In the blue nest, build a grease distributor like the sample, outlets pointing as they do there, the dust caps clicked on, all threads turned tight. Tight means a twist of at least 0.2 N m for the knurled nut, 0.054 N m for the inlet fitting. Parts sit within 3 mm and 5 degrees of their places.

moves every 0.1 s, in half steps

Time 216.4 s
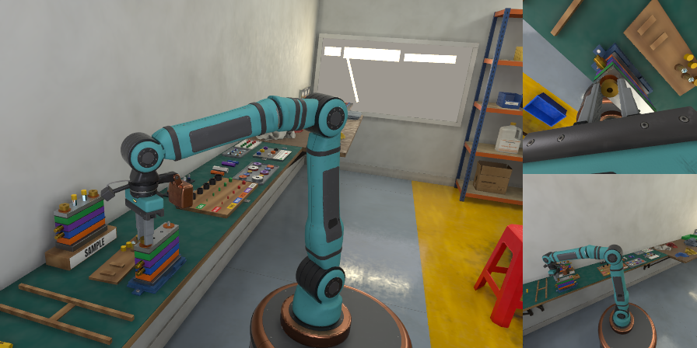C518 R437629480500600500431500572025

R501500501500502500510
R501500501500502500507
hold
hold
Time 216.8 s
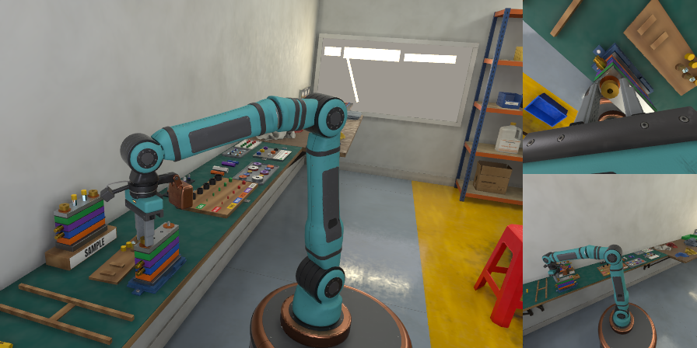C518 R437629480500600500432500573032

R503498503500488500500
R501496501500450500500
R501496501500406500500
R501494501499378501500
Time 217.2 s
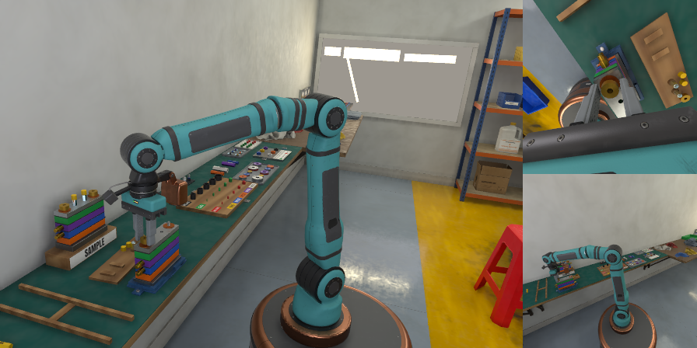C518 R437629480500600500411500545032

R501496502498368501500
R501496504500366500500
R500498502500364500500
R502498502500364502500
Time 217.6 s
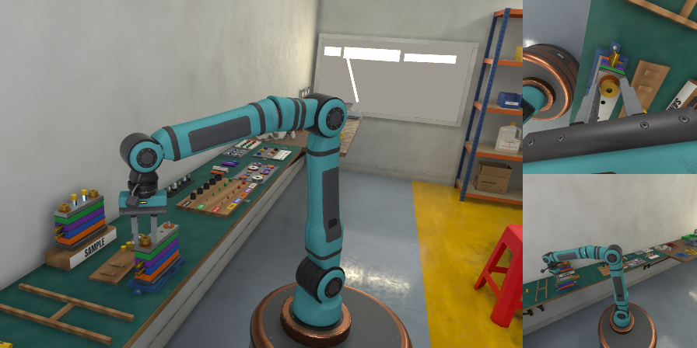C518 R437629480500600500403500476032

R502498500500366502500
R504496502499366502500
R502496501500366500500
R503498503500366500500
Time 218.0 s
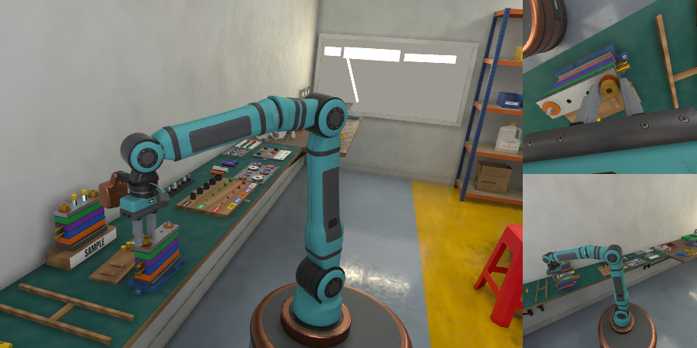C518 R437629480500600500460500408032

R502498503500366500500
R501498504500366500500
R500496502498366500500
R502496502498366500500
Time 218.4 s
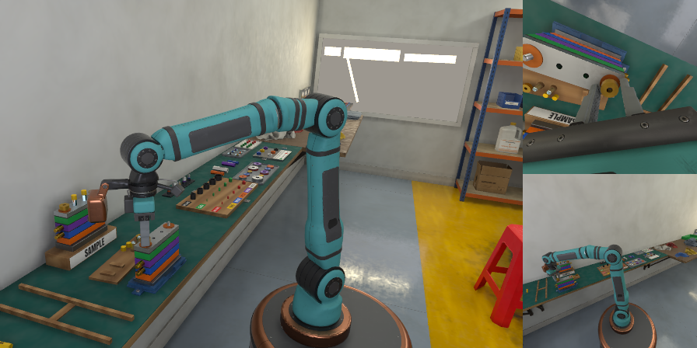C518 R437629480500600500539500408032

R501496503498366499500
R503498502500366500500
R502498501500366500500
R501498502500364500500
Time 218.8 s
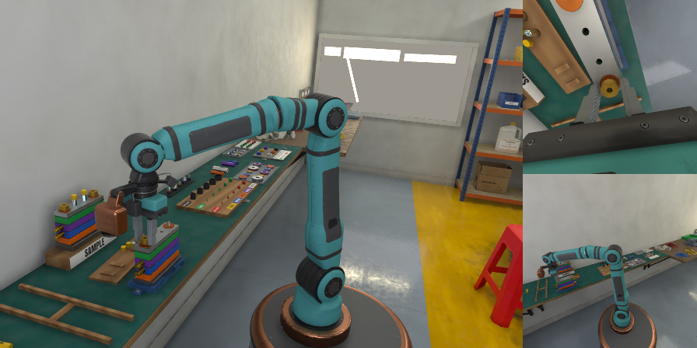C518 R437629480500600500594500465032

R501496502500364500500
R500498502500366500500
R502498502500366500500
R502498502500366500500
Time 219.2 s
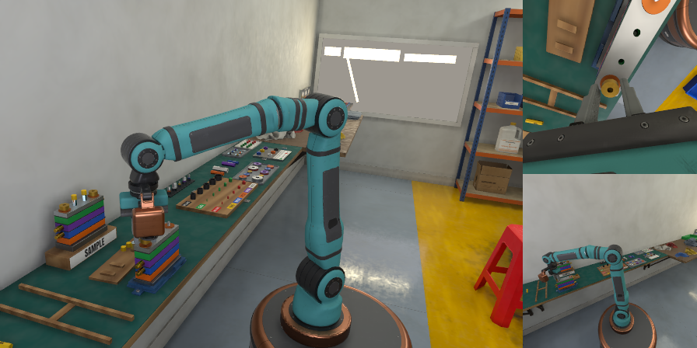C518 R437629480499600500593500536032

R501496503500366500500
R501496503500366500500
R501498501501366499500
R501498502502366499500
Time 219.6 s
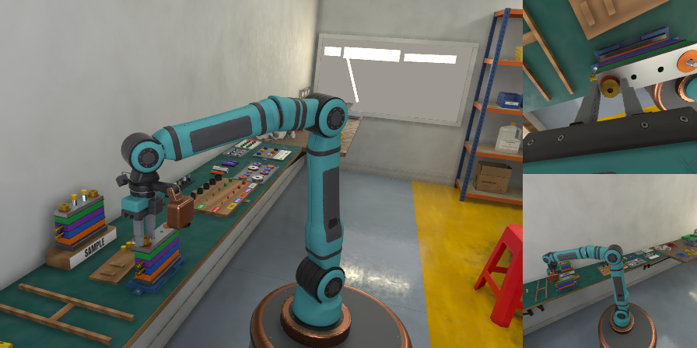C518 R437629480499600500528500596032

R503498501500366500500
R502496502500386500500
R502496502500422500500
R502498502500460500468
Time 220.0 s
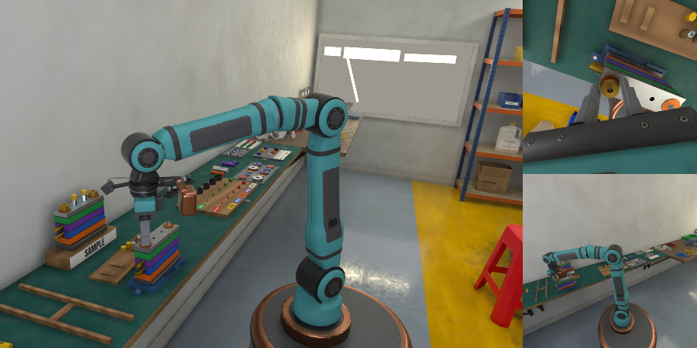C518 R437629480499600500469500595032

hold
hold
hold
R501498503500526500500
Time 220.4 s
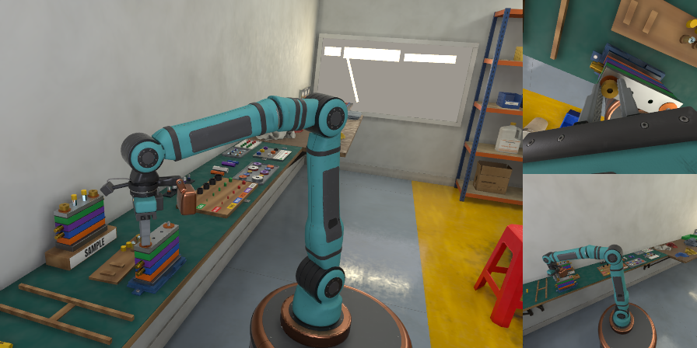C518 R437629480500600500463500593024

R502498501500568500500
R501498503500606500500
R501498502500626500500
R502498502500630500500
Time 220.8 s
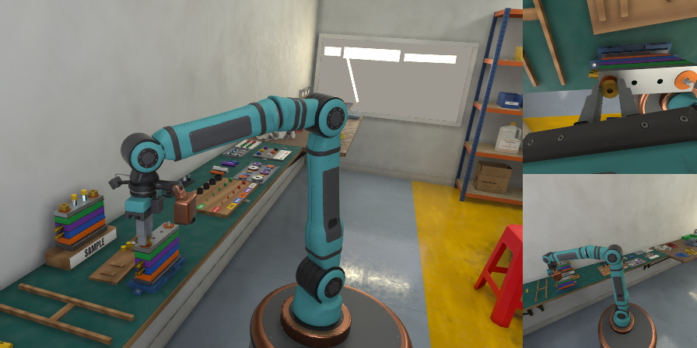C518 R437629480500600500514500599024

R502498502500632500500
R503498501500632500500
R503498501500632500500
R503498500499632501500
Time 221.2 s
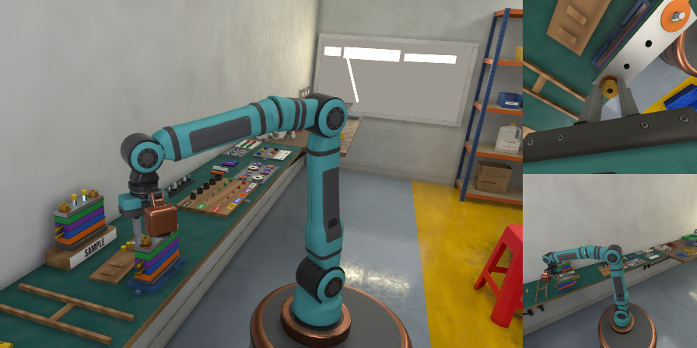C518 R437629480500600501586500551024

R502498501497632500500
R502498501497632501500
R502498500498632500500
R500498500500632500500
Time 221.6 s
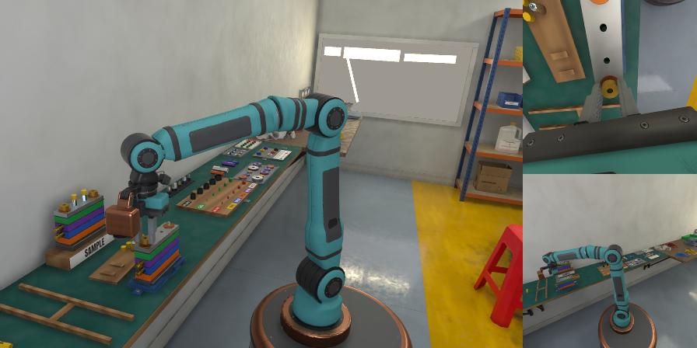C518 R437629480500600500599500483024

R500498500500632500500
R500498500501632502500
R501498502501632502500
R501498501501632501500
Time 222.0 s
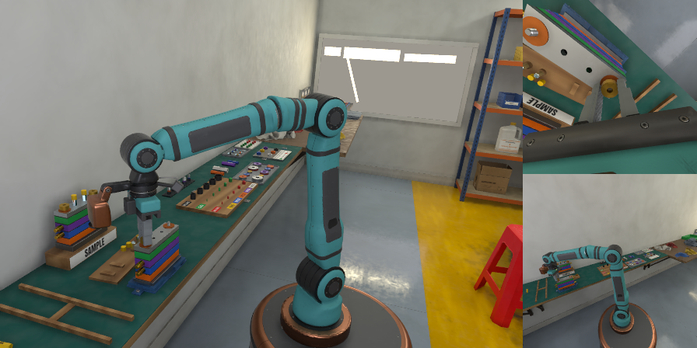C518 R437629480501600500548499412023

R502498501502632501500
R502498501502632501500
R502498502502632500500
R502498502502632500500
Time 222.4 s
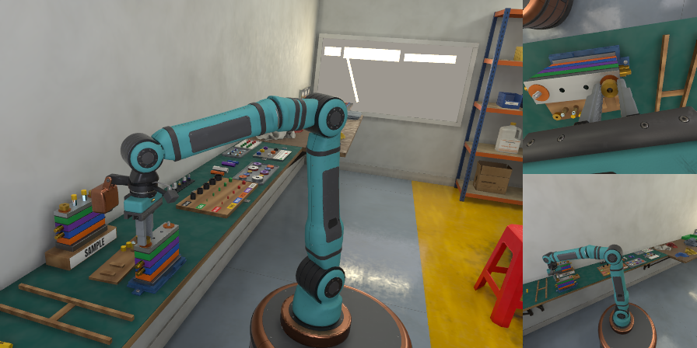C518 R437629480500600499470499405023

R500498502502632500500
R501498502502632499500
R501498502500634500500
R501498501500634500500
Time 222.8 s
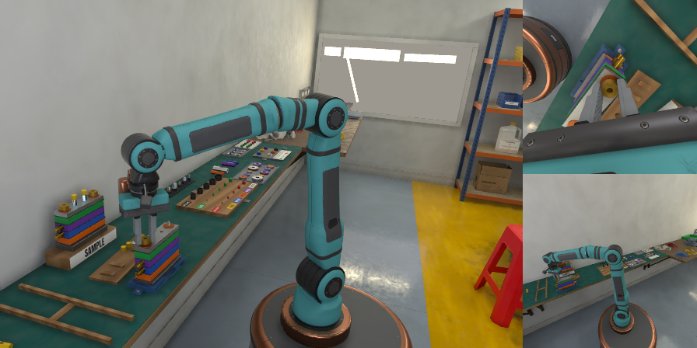C518 R437629480500600499410500456023

R502498501500632500500
R502498501500632500500
R502498500500632500500
R500498502500632500500
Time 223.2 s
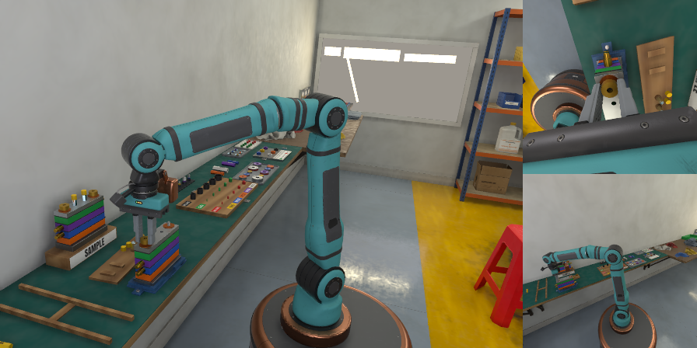C518 R437629480500600500403500524023

R500498502500622500500
R501496502500584500500
hold
hold
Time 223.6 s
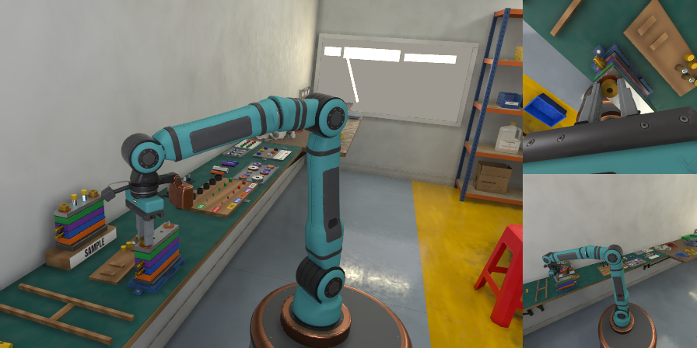C518 R437629480500600500431500573023

hold
R501496501500500500510
R501496501500500500509
hold
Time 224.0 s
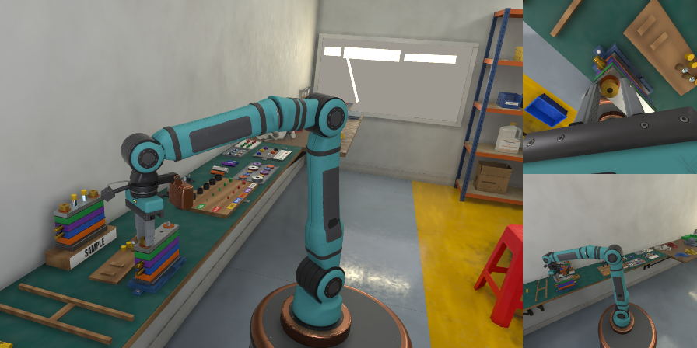C518 R437629480500600500432500573033

R501498501500470500500
R501498501500426500500
R501498501500388500500
R501498502500370500500
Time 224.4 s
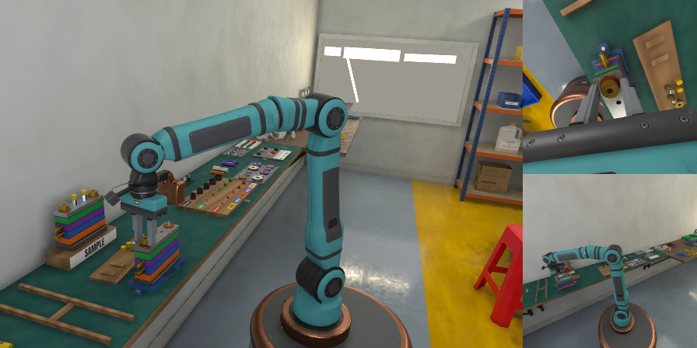C518 R437629480500600500407500536032

R501498502500366500500
R501496502500366500500
R502496502500366500500
R502496502500366502500
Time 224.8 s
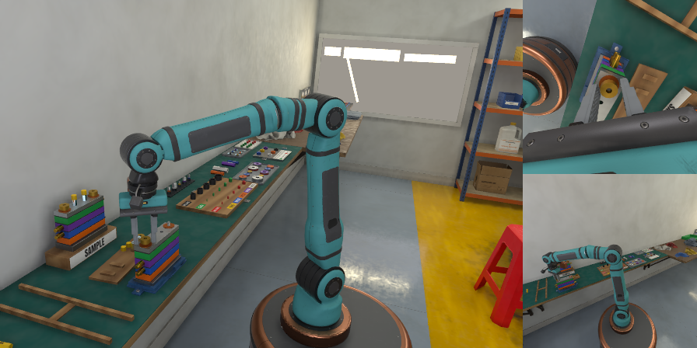C518 R436629480500600500410500457032

R503498503499364502500
R502498504499364502500
R503498503500366500500
R501498502500366500500
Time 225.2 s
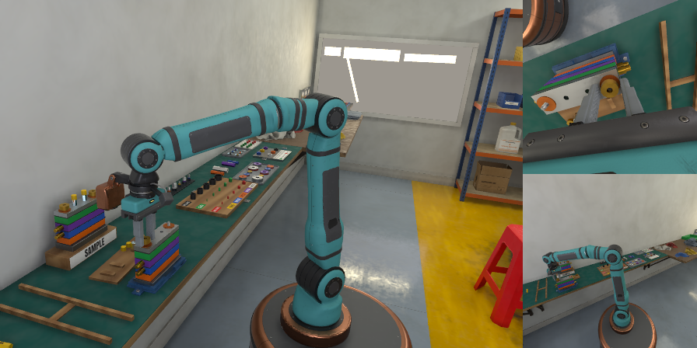C518 R437629480500600500460500408032

R501496502500366500500
R502496502500366500500
R502496502500366500500
R502498502498366500500
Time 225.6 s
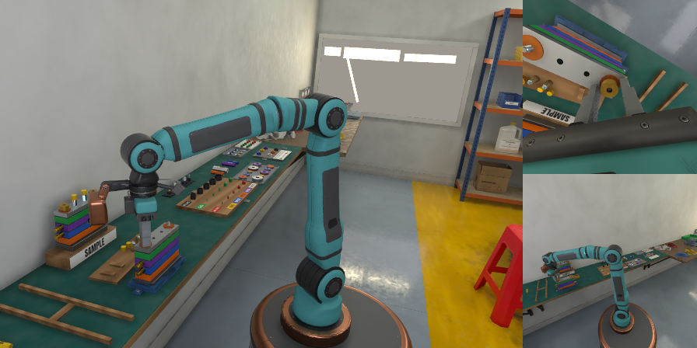C518 R437629480500600501549501413032

R501498503498366499500
R500498503498366499500
R501496501500366500500
R501496502500366500500
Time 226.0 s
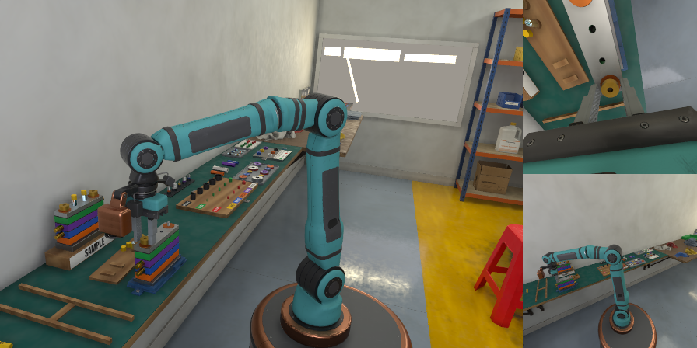C518 R437629480500600500594500466032

R503498501500366500500
R502498502500366500500
R502498502500364500500
R501496502500364500500
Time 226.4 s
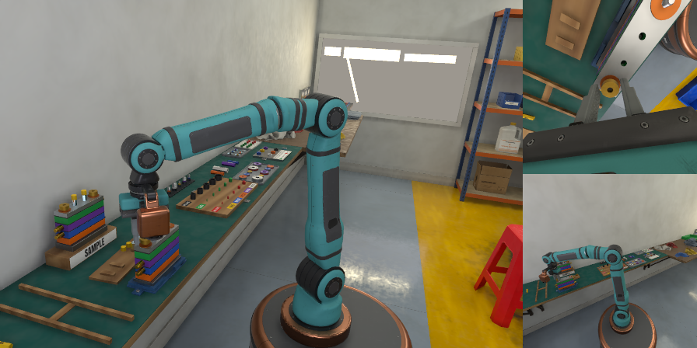C518 R437629480499600500584500554032

R501496503500366500500
R502498501500366500500
R501498502500366500500
R501498502502366499500
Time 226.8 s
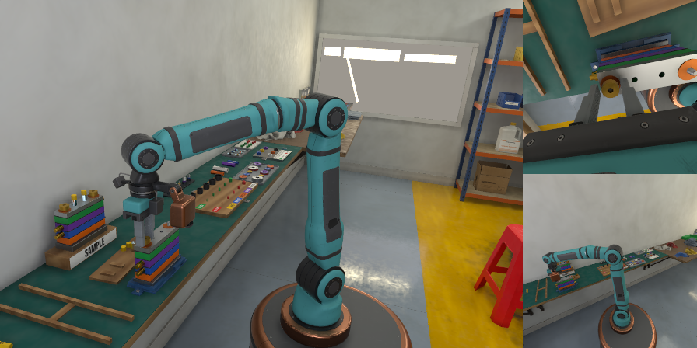C518 R437629480499600500528500596032

R503496503502372499500
R502498502500404498500
R502498502500442500468
R501498502500476500500
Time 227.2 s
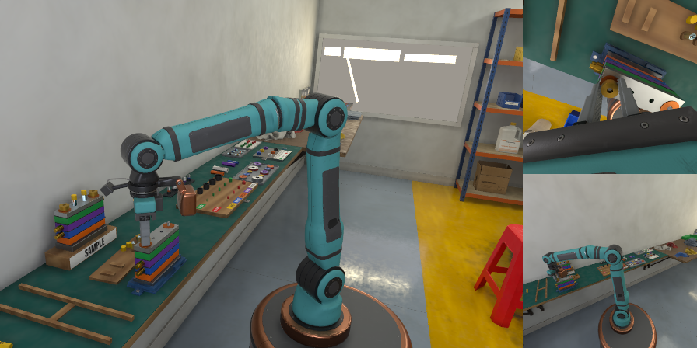C518 R437629480500600500466500594025

hold
hold
R502498501500508500500
R502498501500546500500
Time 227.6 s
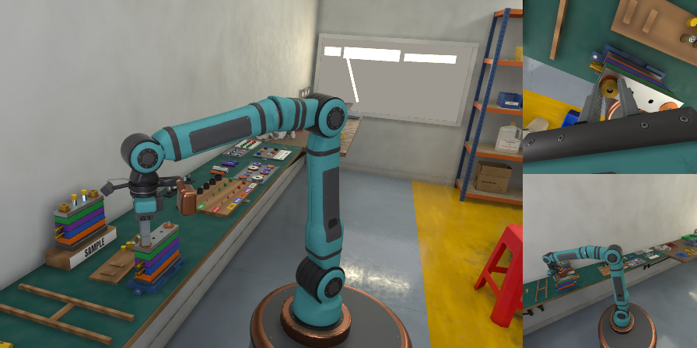C518 R437629480500600500465500594025

R501498503500588500500
R501498503500620500500
R502498502500630500500
R502498502500632500500
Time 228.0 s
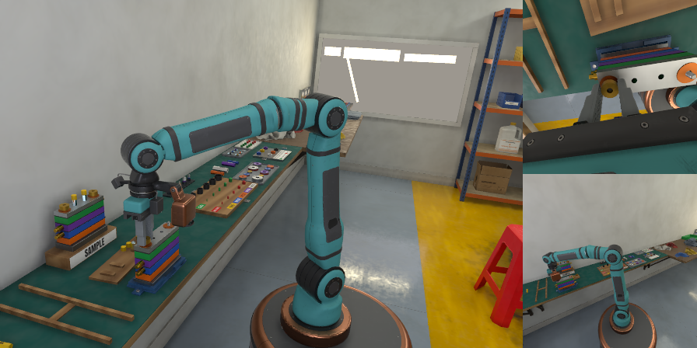C518 R437629480500600500534500594025

R502498501500632500500
R501498502500632500500
R501498502500632500500
R501498501500632500500
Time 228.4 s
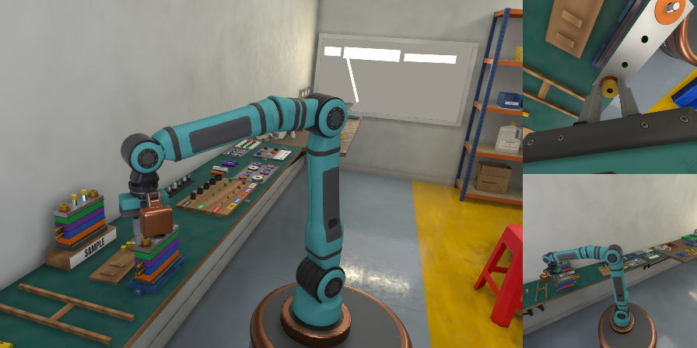C518 R437629480500600500591500541025

R502498501500632500500
R502498501500632500500
R502498500500632500500
R500498500500632500500
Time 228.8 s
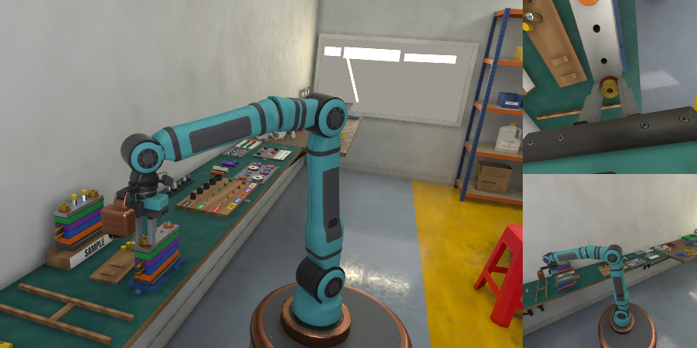C518 R437629480500600500593500463025

R500498500500632500500
R500498500500632500500
R500498500498632501500
R500498500499632502500
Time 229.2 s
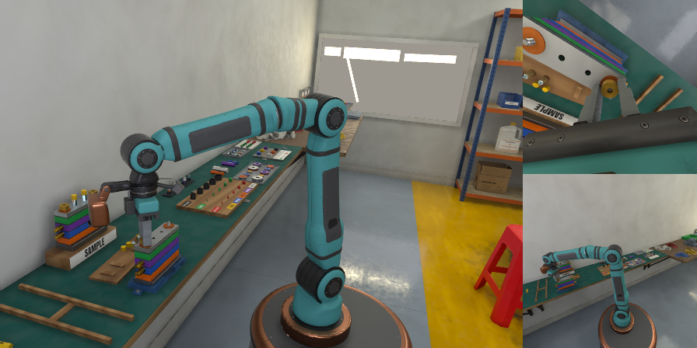C518 R437629480500600500538500408025

R500498500499632502500
R499498502499632502500
R500498502500632502500
R500498502500632502500
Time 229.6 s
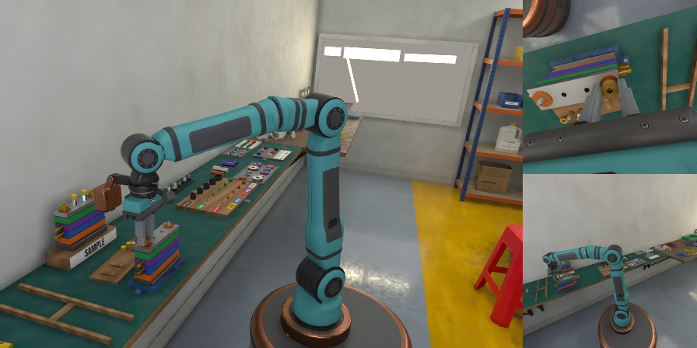C518 R437629480500600500460500408025

R501498502500632500500
R501498502500632500500
R501498502500632500500
R500498503500632500500
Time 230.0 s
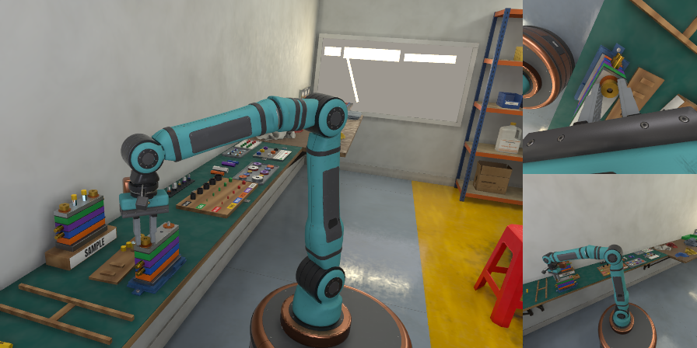C518 R437629480500600500406500465025

R501498503500632500500
R501498502500632500500
R500498502500632500500
R500498502500632500500
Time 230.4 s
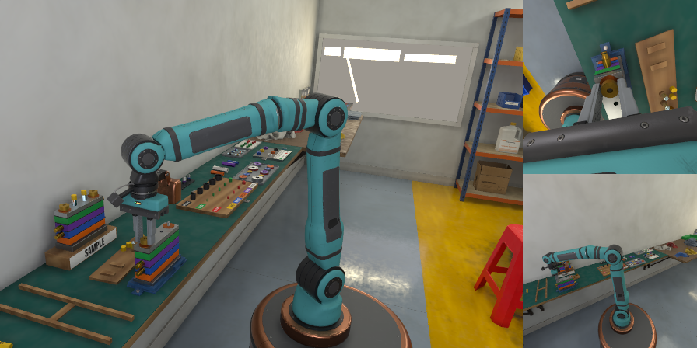C518 R437629480500600500410500543025

R501498502500604500500
R501498502500562500500
hold
hold
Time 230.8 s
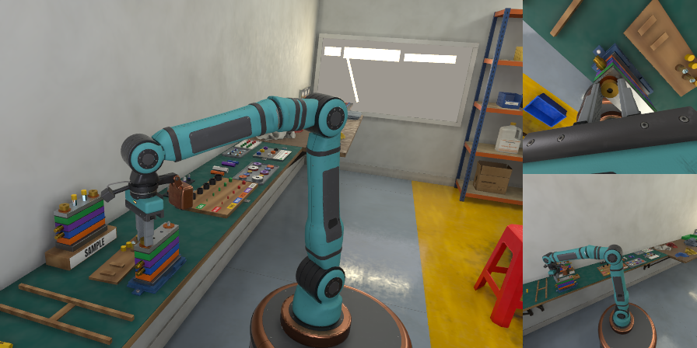C518 R437629480500600500431500573025

hold
R501498501500500500510
R501498501500500500507
hold
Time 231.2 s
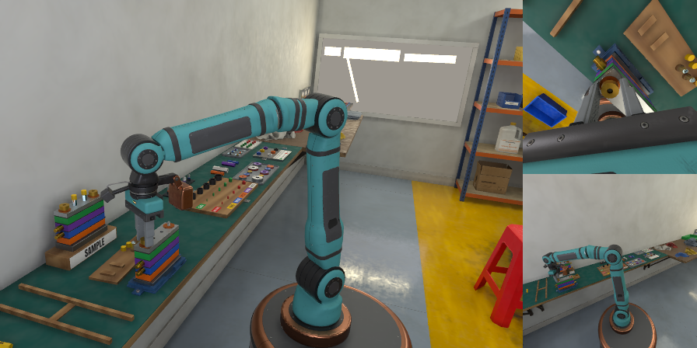C518 R437630480500600500431500573032

R503496503500472500500
R503496503500428500500
R503496503500388500500
R501496502500370500500
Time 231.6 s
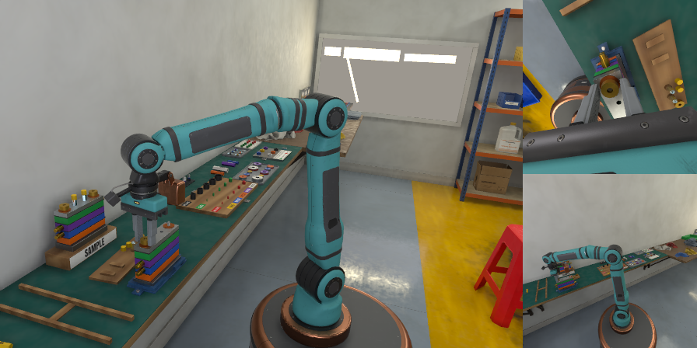C518 R437629480500600500407500536032

R501496502500366500500
R501498502500364500500
R502498502500364500500
R502498502500366500500
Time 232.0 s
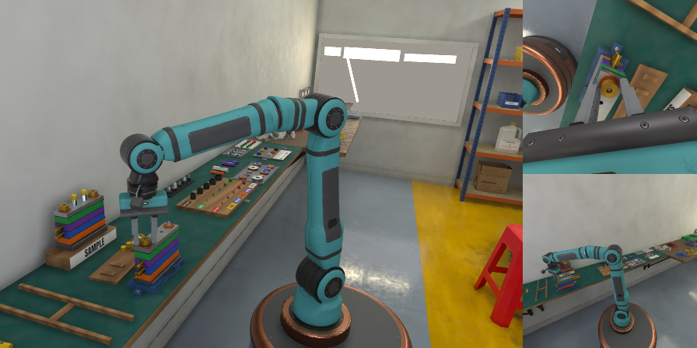C518 R437629480500600500410500457032

R501496503499366502500
R501496503499366502500
R503496503499366501500
R504498502500366500500
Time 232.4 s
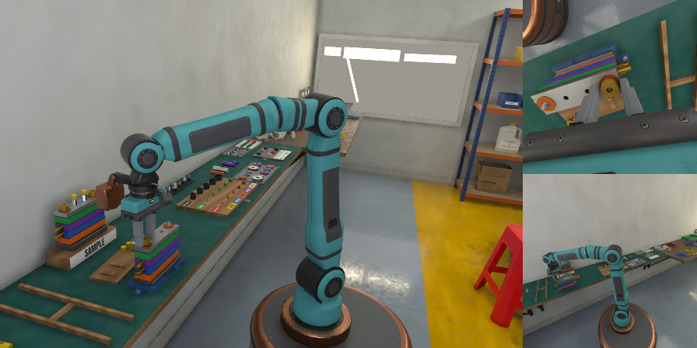C518 R437629480500600500470500405032

R503498501500366500500
R500498502500366500500
R500498502500366500500
R502498502498366500500
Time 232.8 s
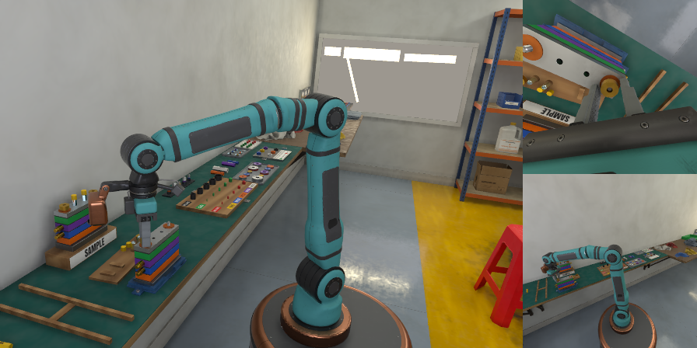C518 R437629480500600501549501413032

R503496503498366499500
R503496502498366499500
R501496501500364500500
R501498502500364500500
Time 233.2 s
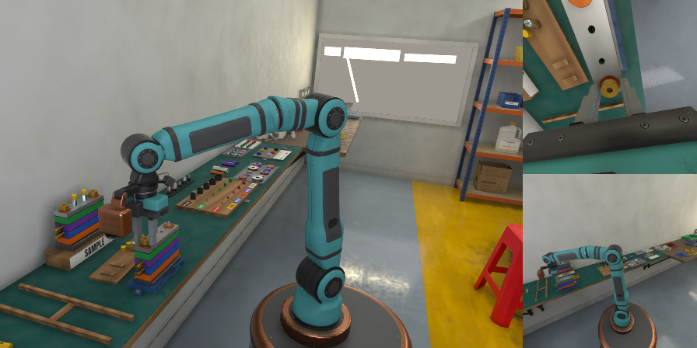C518 R437629480500600500594500466032

R501498502500366500500
R502498502500366500500
R502498502500366500500
R501498502500366500500
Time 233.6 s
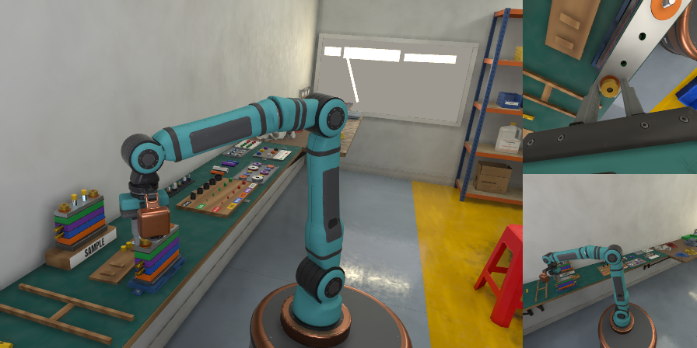C518 R437629480499600500584500554032

R501496503500366500500
R502496501500366500500
R501496502500366500500
R501498502502366499500
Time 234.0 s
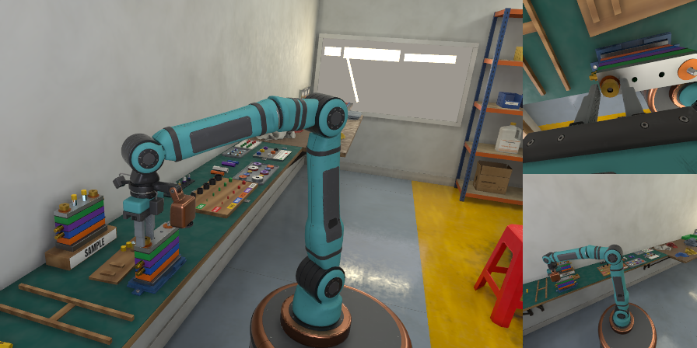C518 R437629480499600500518500598032

R501498502502372499500
R502498502500404500500
R502498502500442500468
R503496503500476500500
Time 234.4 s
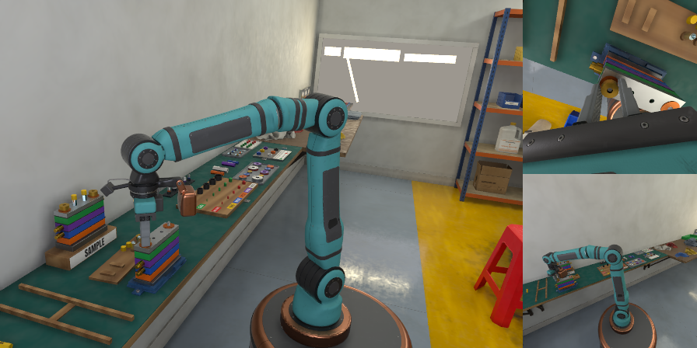C518 R437629480500600500465500594024

hold
hold
R501498503500508500500
R501498503500544500500
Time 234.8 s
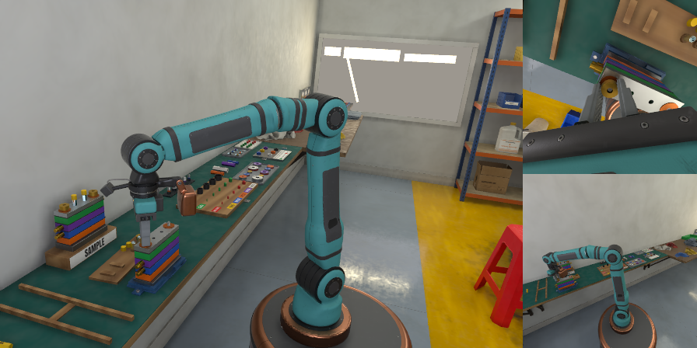C518 R437629480500600500465500594023

R501498503500588500500
R501498503500620500500
R502498502500630500500
R502498502500632500500
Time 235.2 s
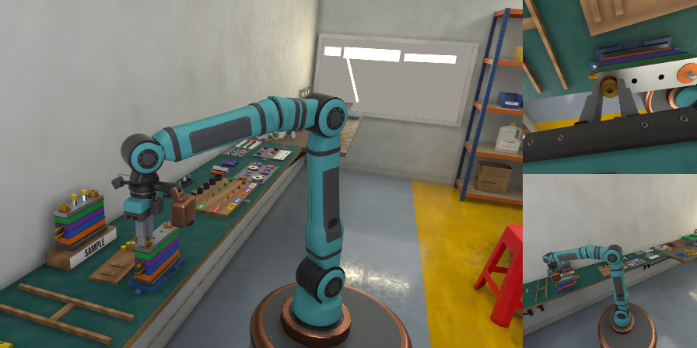C518 R437629480500600500524500597023

R502498501500632500500
R501498502500632500500
R501498502500632500500
R501498501500632500500
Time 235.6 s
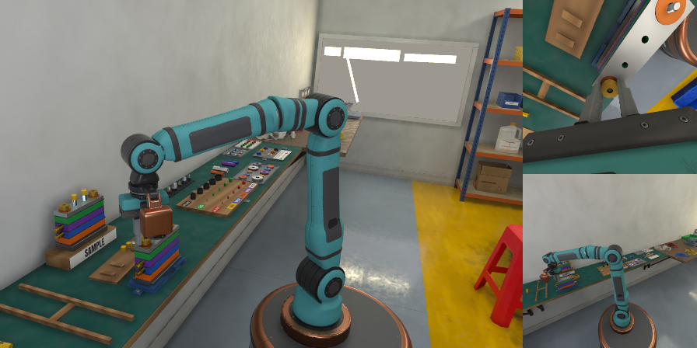C518 R437630480500600500591500542023

R502498501500632500500
R502498501500632500500
R502498500500632500500
R500498500500632500500
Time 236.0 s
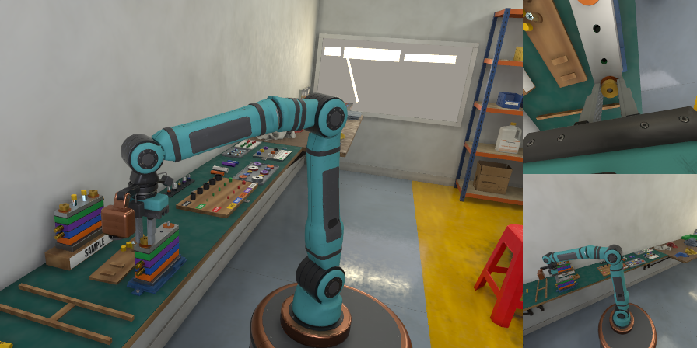C518 R437630480500600500596500473023

R500498500500632500500
R500498500500632500500
R500498500498632501500
R500498500499632502500
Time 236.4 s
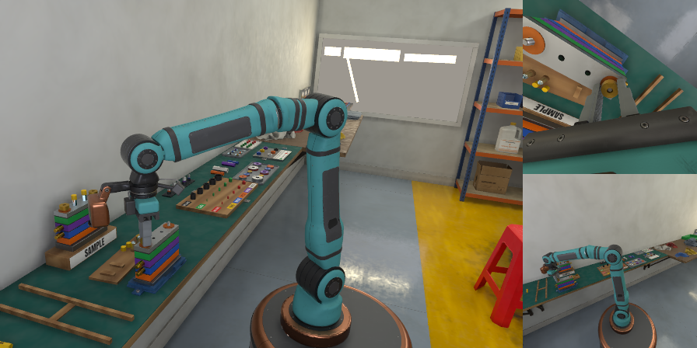C518 R437630480500600500548500412023

R500498500499632502500
R499498502499632502500
R500498502500632502500
R500498502500632502500
